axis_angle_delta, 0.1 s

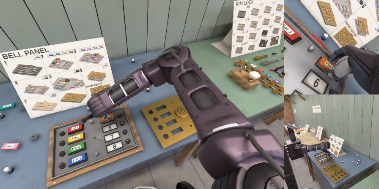R 485 5 30, -10 -8 -99, 100 2 -10, 19, tips 12 22 104, 20 54 105, 5 54 105, -8 35 47, -18 35 42. Base. Camera 124 -30 561, 61 -24 -76, -36 -93 0

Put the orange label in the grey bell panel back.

position: 0.0 0.0 -0.7; rotation: 0.50 -0.86 -0.09 5.6; gripper: 0.4; thumb: 0.1 1.3 -0.4; index: -0.1 -0.7 -0.1; middle: 0.0 -0.7 -0.2; ring: 0.0 -0.1 0.1; little: 0.0 0.0 0.0
base: 0.0 0.0 0.0
